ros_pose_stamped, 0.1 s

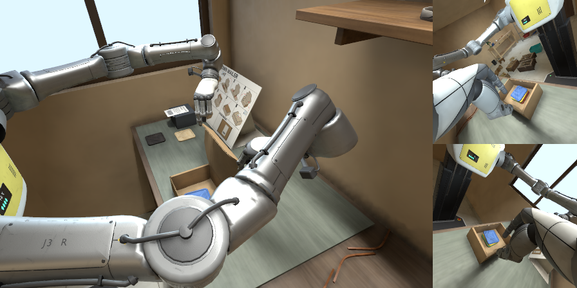R 674 -174 242, -16 22 -96, -55 79 27, 16, tips 15 28 135, 17 73 136, 7 47 81, -11 44 72. L 676 165 242, -16 -22 -96, 56 78 -27, 16, tips 15 -28 134, 17 -73 136, 7 -47 80, -11 -43 72. Base. Camera 417 -585 690, 31 76 -58, 91 -42 -6
right_pose: {position: {x: 0.6743, y: -0.1744, z: 0.2415}, orientation: {x: 0.298, y: -0.945, z: -0.130, w: 0.041}}
right_gripper: {position: 0.0162}
right_thumb: {thumb_x: 0.0148, thumb_y: 0.0279, thumb_z: 0.1346}
right_index: {index_x: 0.0166, index_y: 0.0734, index_z: 0.1357}
right_middle: {middle_x: 0.0071, middle_y: 0.0473, middle_z: 0.0805}
right_ring: {ring_x: -0.0107, ring_y: 0.0437, ring_z: 0.0715}
left_pose: {position: {x: 0.6757, y: 0.1647, z: 0.2419}, orientation: {x: -0.302, y: -0.943, z: 0.129, w: 0.043}}
left_gripper: {position: 0.0162}
left_thumb: {thumb_x: 0.0149, thumb_y: -0.0279, thumb_z: 0.1339}
left_index: {index_x: 0.0166, index_y: -0.0735, index_z: 0.1355}
left_middle: {middle_x: 0.0069, middle_y: -0.0471, middle_z: 0.0803}
left_ring: {ring_x: -0.0107, ring_y: -0.0435, ring_z: 0.0715}
base: {forward: 0.0000, left: 0.0000, turn_left: 0.000}

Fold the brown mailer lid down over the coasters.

right_pose: {position: {x: 0.6805, y: -0.1577, z: 0.2355}, orientation: {x: 0.298, y: -0.945, z: -0.129, w: 0.040}}
right_gripper: {position: 0.0165}
right_thumb: {thumb_x: 0.0146, thumb_y: 0.0271, thumb_z: 0.1345}
right_index: {index_x: 0.0165, index_y: 0.0734, index_z: 0.1357}
right_middle: {middle_x: 0.0070, middle_y: 0.0474, middle_z: 0.0801}
right_ring: {ring_x: -0.0107, ring_y: 0.0438, ring_z: 0.0715}
left_pose: {position: {x: 0.6827, y: 0.1478, z: 0.2355}, orientation: {x: -0.302, y: -0.944, z: 0.128, w: 0.042}}
left_gripper: {position: 0.0165}
left_thumb: {thumb_x: 0.0152, thumb_y: -0.0280, thumb_z: 0.1339}
left_index: {index_x: 0.0165, index_y: -0.0738, index_z: 0.1356}
left_middle: {middle_x: 0.0069, middle_y: -0.0471, middle_z: 0.0806}
left_ring: {ring_x: -0.0107, ring_y: -0.0435, ring_z: 0.0718}
